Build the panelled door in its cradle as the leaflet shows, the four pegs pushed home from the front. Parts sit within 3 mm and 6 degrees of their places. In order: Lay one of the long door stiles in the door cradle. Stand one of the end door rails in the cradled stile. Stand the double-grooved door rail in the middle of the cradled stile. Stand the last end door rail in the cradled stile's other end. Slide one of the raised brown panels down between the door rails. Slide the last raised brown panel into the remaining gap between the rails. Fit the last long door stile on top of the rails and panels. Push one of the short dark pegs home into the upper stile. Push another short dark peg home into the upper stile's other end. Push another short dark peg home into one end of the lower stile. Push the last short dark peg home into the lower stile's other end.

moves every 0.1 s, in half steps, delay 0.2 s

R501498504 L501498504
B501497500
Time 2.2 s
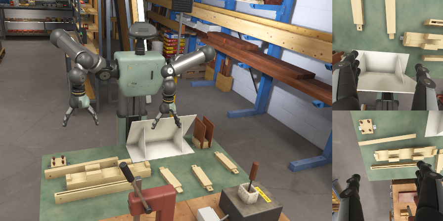C526 R407668539500600500594500535126t500425645i523574647m500574647r477574647e369582604 L513690584500600501406500465126t500576645i523426647m500426647r477426647e564595634

B505488500
B510475500
B515464500
B519455499
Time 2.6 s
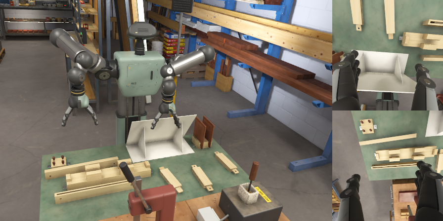C526 R405667538500600500594500535126t500425645i523574647m500574647r477574647e368583603 L512690583499600501406500465126t500576645i523426647m500426647r477426647e562595633

B521448499
B522444499
B523444499
B522447499
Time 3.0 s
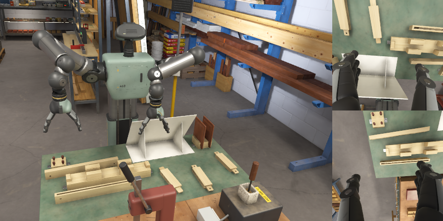C526 R388668522500600501594500534126t500425645i523574647m500574647r477574647e353583589 L494690566500600501406500465126t500576645i523426647m500426647r477426647e547595618

B519452499
B516459500
B513469500
B508480500
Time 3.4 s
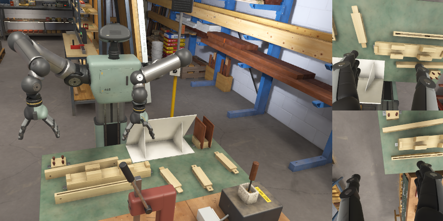C526 R369668505501600501594499534126t500425645i523574647m500574647r477574647e334582573 L475690550500600501406501465126t500576645i523426647m500426647r477426647e528595602

B503492499
R508494509
hold
hold
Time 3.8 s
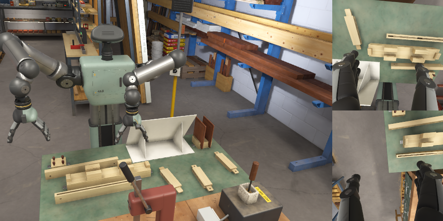C526 R363668500501600501594499534126t500425645i523574647m500574647r477574647e326582566 L469690544500600501406501466126t500576645i523426647m500426647r477426647e521595595

hold
hold
hold
hold
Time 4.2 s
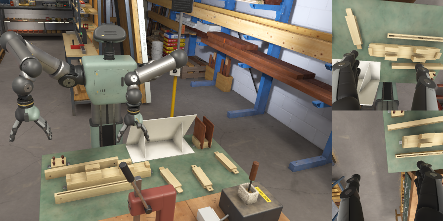C526 R364668501500600500594500534126t500425645i523574647m500574647r477574647e326582566 L470690545500600501406500466126t500576645i523426647m500426647r477426647e521595595

hold
L505498505
Rt500501500i500499500m500499500r500499500 L501496506t500498500i500502500m500502500r500502500
Rt500505500i500495500m500495500r500495500 L497490515502502500500t500495500i500505500m500505500r500505500
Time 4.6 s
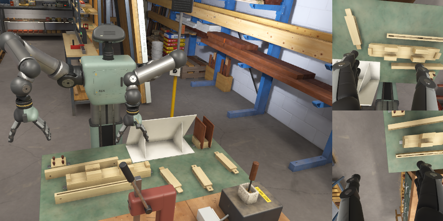C526 R363668501500600500594500534126t500425645i523574647m500574647r477574647e326582566 L470690545500600501406500466126t500576645i523426647m500426647r477426647e521595594

Rt500508500i500492500m500492500r500492500 L492478530504504499500t500492500i500508500m500508500r500508500e497476515
Rt500510500i500490500m500490500r500490500 L489462551504506501500t500490500i500510500m500510500r500510500e497458529
R497496507t500510500i500490500m500490500r500490500 L487450570506506501500t500490500i500510500m500510500r500510500e505458536
R487488515499502494500t500508499i500490499m500490499r500490499 L487444580508508500500t500492500i500510500m500510500r500510500e509466535
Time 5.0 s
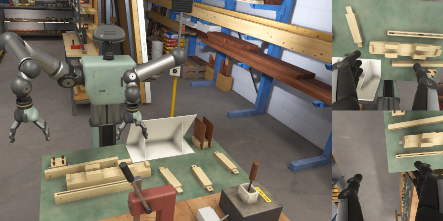C526 R363668500500600501594499534118t500431645i523567647m500567647r477567647e326583566 L469687549500600503405501468118t500569645i523433647m500433647r477433647e520593596

R469480520498502488500t500507499i500489499m500489499r500489499e463504532 L486440584511508502500t500493500i500511500m500511500r500511500e508466539
R445472531498504480500t500506500i500489500m500489500r500489500e446496559 L482438585511510502500t500494500i500511500m500511500r500511500e499452549
R429466542499506472500t500506500i500489500m500489500r500489500e430504579 L480438587511510502500t500493500i500511500m500511500r500511500e498450553
R430472548497502466500t500507500i500489500m500489500r500489500e424520580 L480438587510510500500t500493500i500511500m500511500r500511500
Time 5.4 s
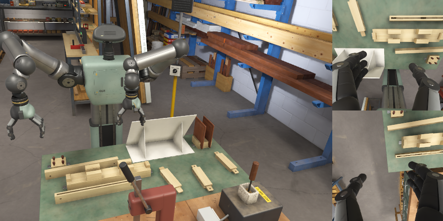C526 R359665503507600500594494533095t500441645i523553646m500553646r477553646e321583570 L466674566499600509404502473096t500560646i523446647m500446647r477446647e522584605

R442484548497500464500t500509500i500489500m500489500r500489500e426540569 L482438585511508502500t500492499i500504500m500504500r500504500
R461498542499498464500t500510500i500489500m500489500r500489500 L483438583511508502500t500491499i500504500m500504500r500504500
R481510536499494464500t500510499i500489500m500489500r500489500e443560544 L485438582511510502500t500490500i500503500m500503500r500503500
R498518531499490465500t500510499i500488500m500488500r500488500e458552535 L486438584511510502500t500499500i500502500m500502500r500502500
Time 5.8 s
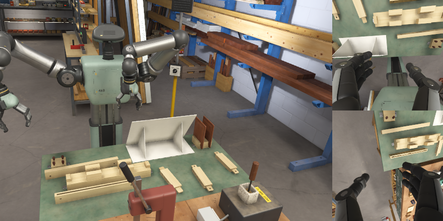C526 R345661513532595497590470532075t500448645i523540646m500540646r477540646e304588588 L461661585499599515402502480078t500552645i523456647m500456647r477456647e523575616

R512522528499488465500t500510500i500494500m500494500r500494500e463556521 L484440585511508502500t500492500i500507499m500507499r500507499
R525528524497486466500t500510500i500495500m500495500r500495500 L485444580511508502500t500499500i500501500m500501500r500501500
R534530518498484468500t500511500i500496500m500496500r500496500 L485450568510508500500t500496500
R546532516498482468500t500512500 L489462551508506500500
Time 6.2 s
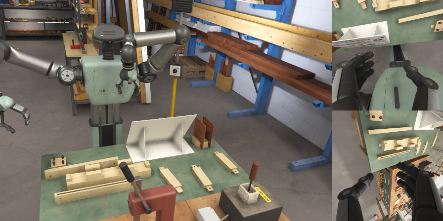C526 R346665519557582500576447539053t500459645i523529647m500529647r477529647e293601596 L457647602500598522401502487066t500545645i523461646m500461646r477461646e525571627

R555532512498480470500t500503500 L492476534506504501500
R567530509497478472500t500510498i500494499m500494499r500494499 L498488519
R577532508497476472500t500502500i500499500m500499500r500499500
R587530508495472474500
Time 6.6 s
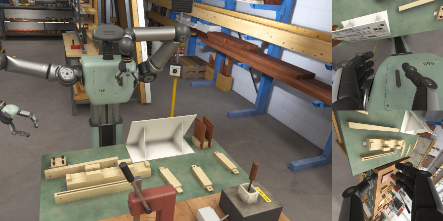C526 R357672522574567509555432549040t500468645i523526647m500526647r477526647e288615594 L455640612501597526400503491066t500543645i523460647m500460647r477460647e525569631

R591530507495472476500t500501501
R595530508496470480500i500502500m500502500r500502500e538644411
R598528512495470485500i500501500m500501500r500501500e552624412
R615526516491464487500e567590404
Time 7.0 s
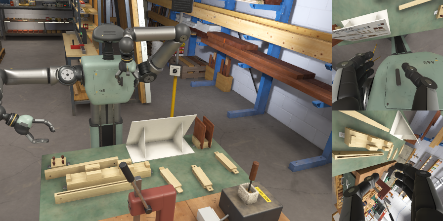C526 R376679523582552523530426560035t500472645i523524646m500524646r477525646e290633582 L455640612500596527400503491066t500543645i523460647m500460647r477460647e525569631

R618532518492462491500e574550408
R605534518491466496500e570522419
R602536521490468500500e573510425
R594544525489468504500e577498426
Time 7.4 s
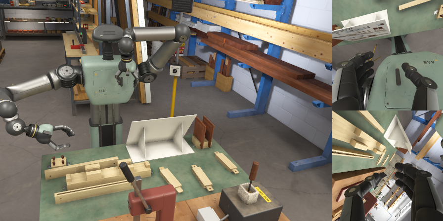C526 R398686526578547542507427568035t500473645i523525646m500525646r477525646e302652564 L455640612501596527400503491066t500543645i523460647m500460647r477460647e525569631

R588548524487468509500e582482429
R575552520484470513500e583476435
R565554518483470516500e587472442
R554558516481472518500e584468451
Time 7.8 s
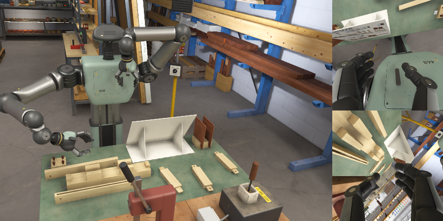C526 R417695530566552554493433574035t500473645i523525646m500525646r477525646e319652548 L455640612501596527400503491066t500543645i523460647m500460647r477460647e525569631

R545556510479476520500e581462458
R533556502478478521500e579458464
R522554496478478521500e579456475
R515554491478478521500e579454475
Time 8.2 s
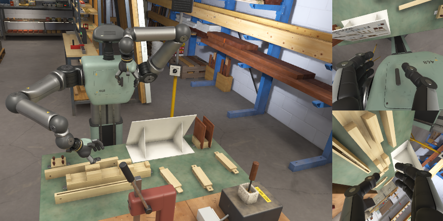C526 R429709532543569558484443581035t500473645i523525646m500525646r477525646e337645537 L455640612501596527400503491066t500543645i523460647m500460647r477460647e525569631

R510552486476480521500e579456485
R504546479474480521500e575468488
R501544473474480521500e576482491
R498540470474482521500e570488495
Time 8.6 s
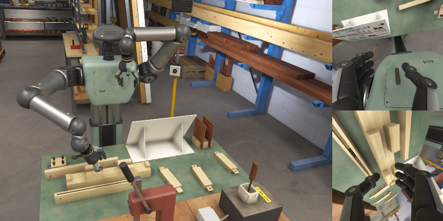C526 R431722529522584550478455586035t500473645i523525646m500525646r477525646e353635532 L455640612500596527400503491066t500543645i523460647m500460647r477460647e525569631

R495536464474482521500e569488497
R493530465475482519500
R494528469477484517500
R493522475482488512500
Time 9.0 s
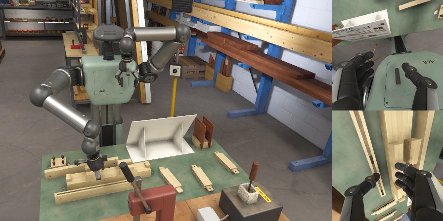C526 R430731521502594534472467590035t500473645i523525646m500525646r477525646e368631531 L455640612500596527400503491066t500543645i523460647m500460647r477460647e525569631

R495514483487492509500
R497506493493496505500
hold
hold
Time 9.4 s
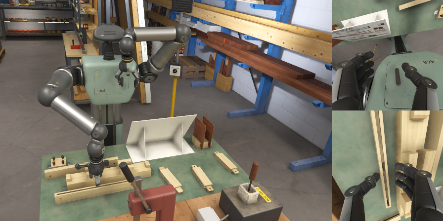C526 R429735515491597523466475591035t500473645i523525646m500525646r477525646e377631531 L455640612500596527400503491066t500543645i523460647m500460647r477460647e525569631

hold
hold
R499498504 L499498504
L497498505
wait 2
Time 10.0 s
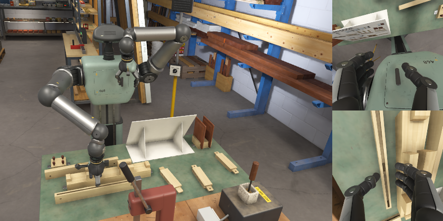C526 R429735516491597523466475591035t500473645i523525646m500525646r477525646e377631531 L455640612500596527400503491066t500543645i523460647m500460647r477460647e525569631

hold
R498510502 L514512497498498500500
R498526500 L530526488
R500540500 L549540478496498501500
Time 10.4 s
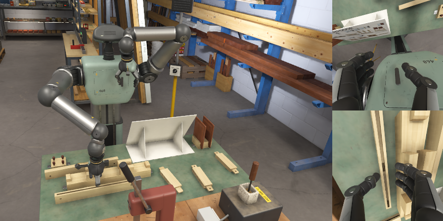C526 R429735516491597523466476591035t500473645i523525646m500525646r477525646e377631531 L455640612500596526400503491066t500543645i523460647m500460647r477460647e525569631

R500546500 L563552469496496499500e532520508
R498544502 L572562464494496499500e532522510
R500536502t500502500i500499500m500499500r500499500 L576564463494496499500e528516517
R498526502498500498500t500506500i500495500m500495500r500495500 L577564465493494497500e527518513
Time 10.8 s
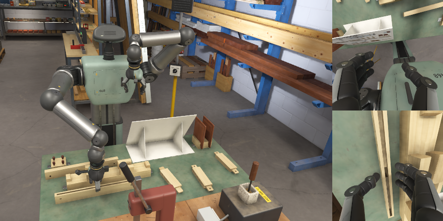C526 R429744515491597523467475591035t500473645i523525646m500525646r477525646e379636531 L467650606499597524401502489066t500543645i523460647m500460647r477460647e531573632

R498516502t500509500i500492500m500492500r500492500 L577564465493494497500e527524505
R498508502t500511500i500489500m500489500r500489500 L576566463493496497500e522520506
Rt500504499i500498500m500498500r500498500 L576564461493496497500e521520502
Rt500510496i500496498m500496498r500496498 L578566459491494498500e526530495
